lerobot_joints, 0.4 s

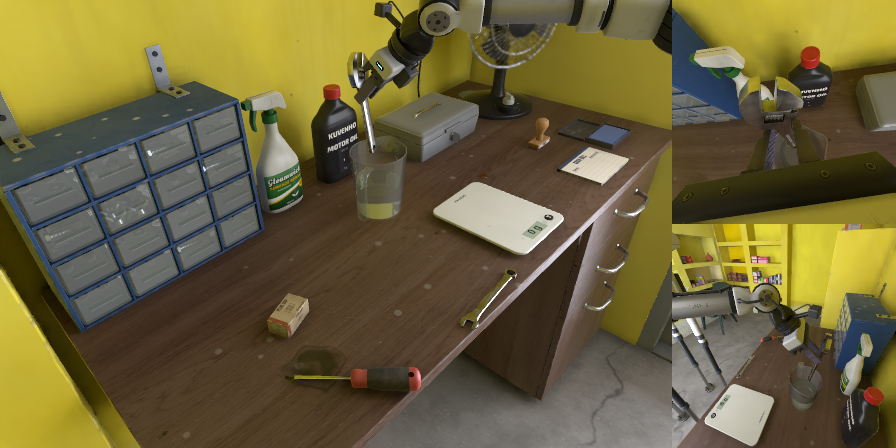R joints 51 106 -91 86 86 -54 -146, 944 -39 264, 65 12 -75, 14 -99 -3, 25. Torso joints 637. Camera 292 621 629, 62 -52 -59, -68 -73 -7
{"j1.pos": 50.8, "j2.pos": 106.3, "j3.pos": -90.5, "j4.pos": 86.1, "j5.pos": 86.1, "j6.pos": -53.8, "j7.pos": -145.7, "grip.pos": 23, "t1.pos": 637.3}

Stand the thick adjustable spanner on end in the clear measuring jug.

{"j1.pos": 50.4, "j2.pos": 102.2, "j3.pos": -96.4, "j4.pos": 88.4, "j5.pos": 79.9, "j6.pos": -48.9, "j7.pos": -141.3, "grip.pos": 0, "t1.pos": 637.2}
